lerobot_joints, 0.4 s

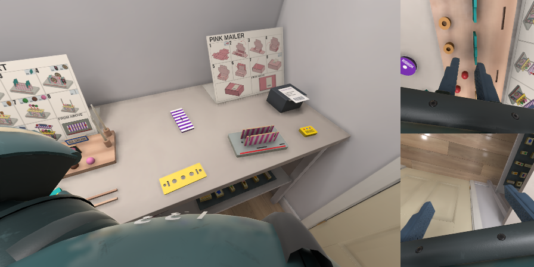R joints 151 70 -117 113 -60 111 -119, 330 -336 1143, 0 0 -100, 30 95 0, 110. L joints 74 129 -93 76 -75 78 65, 34 734 914, 1 -1 -100, 86 51 0, 26. Torso joints 357. Base. Head 26 47. Camera 101 35 1285, 62 30 -73, 43 -90 0
{"right_j1.pos": 151.0, "right_j2.pos": 70.0, "right_j3.pos": -117.2, "right_j4.pos": 112.7, "right_j5.pos": -59.6, "right_j6.pos": 110.6, "right_j7.pos": -119.2, "right_grip.pos": 100, "left_j1.pos": 73.5, "left_j2.pos": 128.6, "left_j3.pos": -92.7, "left_j4.pos": 75.5, "left_j5.pos": -75.3, "left_j6.pos": 77.8, "left_j7.pos": 65.4, "left_grip.pos": 23, "t1.pos": 356.9, "forward.pos": 0.0, "left.pos": 0.0, "turn_left.pos": 0.0, "pan.pos": 25.6, "tilt.pos": 46.5}

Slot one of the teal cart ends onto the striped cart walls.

{"right_j1.pos": 150.9, "right_j2.pos": 70.0, "right_j3.pos": -117.2, "right_j4.pos": 112.8, "right_j5.pos": -59.7, "right_j6.pos": 110.6, "right_j7.pos": -119.2, "right_grip.pos": 100, "left_j1.pos": 75.6, "left_j2.pos": 120.9, "left_j3.pos": -96.3, "left_j4.pos": 52.3, "left_j5.pos": -72.3, "left_j6.pos": 79.7, "left_j7.pos": 65.1, "left_grip.pos": 23, "t1.pos": 357.5, "forward.pos": 0.0, "left.pos": -0.1, "turn_left.pos": 0.0, "pan.pos": 25.5, "tilt.pos": 46.5}
